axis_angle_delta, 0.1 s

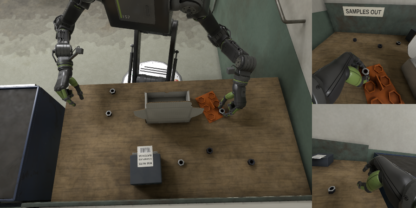R 474 -191 951, 51 52 -69, 85 -16 50, 22, tips 15 21 125, 15 72 125, 6 43 74, -10 40 66, -22 39 60. L 377 438 872, 34 -49 -80, -82 -57 0, 11, tips 15 -30 124, 15 -66 125, 7 -45 63, -10 -43 56, -22 -42 51. Base. Camera 771 244 1774, -38 -11 -92, -19 98 -4

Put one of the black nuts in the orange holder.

right position: 0.0 0.0 0.0; thumb: 0.0 0.0 0.0; index: 0.0 0.0 0.0; middle: 0.0 0.0 0.1; ring: 0.0 0.0 0.0; little: 0.0 0.0 0.0
left position: 0.0 0.0 -0.1; rotation: -0.43 0.90 -0.08 0.1; gripper: 1.4; thumb: 0.0 0.2 0.0; index: 0.0 -0.2 0.0; middle: 0.0 0.0 0.0; ring: 0.0 0.0 0.0; little: 0.0 0.0 0.0
